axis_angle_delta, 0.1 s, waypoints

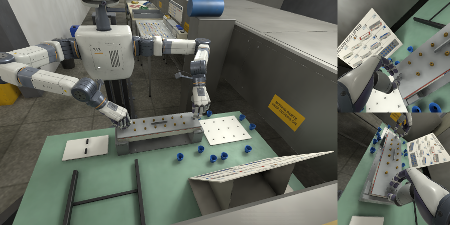R 515 38 136, 0 0 -100, 27 96 0, 22, tips 15 29 124, 24 65 125, 6 66 125, -10 40 67, -22 39 60. L 513 401 148, 0 0 -100, -100 8 0, 22, tips 15 -28 124, 24 -65 125, 6 -65 125, -10 -40 66, -21 -39 60. Base. Camera 1085 97 690, -73 21 -65, 24 97 5

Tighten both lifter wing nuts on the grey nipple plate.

right position: 0.0 0.0 -0.6; rotation: 0.37 -0.92 -0.12 0.3; gripper: 2.2; thumb: 0.0 0.0 0.0; index: 0.0 0.0 0.0; middle: 0.0 0.0 0.0; ring: 0.0 0.0 0.0; little: 0.0 0.0 0.0
left position: 0.0 0.0 -1.7; rotation: 0.01 0.00 1.00 1.4; gripper: 2.2; thumb: 0.0 0.0 0.0; index: 0.0 0.0 0.0; middle: 0.0 0.0 -0.1; ring: -0.1 0.0 0.0; little: 0.0 0.0 0.0
base: 0.0 0.0 0.0
